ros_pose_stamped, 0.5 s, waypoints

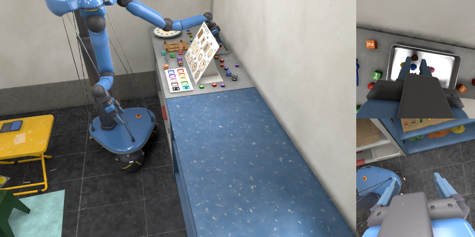R 259 -464 773, 40 16 -90, 38 -93 0, 94. L 703 543 838, 40 18 -90, 39 -92 -1, 27. Base. Camera 972 -1713 1884, -21 74 -63, 97 24 -4
right_pose: {position: {x: 0.2591, y: -0.4635, z: 0.7730}, orientation: {x: -0.957, y: -0.187, z: -0.219, w: 0.042}}
right_gripper: {position: 0.0940}
left_pose: {position: {x: 0.7030, y: 0.5427, z: 0.8377}, orientation: {x: -0.955, y: -0.195, z: -0.220, w: 0.047}}
left_gripper: {position: 0.0272}
base: {forward: 0.0000, left: 0.0000, turn_left: 0.000}

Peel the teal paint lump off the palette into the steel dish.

right_pose: {position: {x: 0.2588, y: -0.4635, z: 0.7733}, orientation: {x: -0.957, y: -0.187, z: -0.220, w: 0.043}}
left_pose: {position: {x: 0.5213, y: 0.4576, z: 0.8735}, orientation: {x: -0.955, y: -0.195, z: -0.219, w: 0.047}}
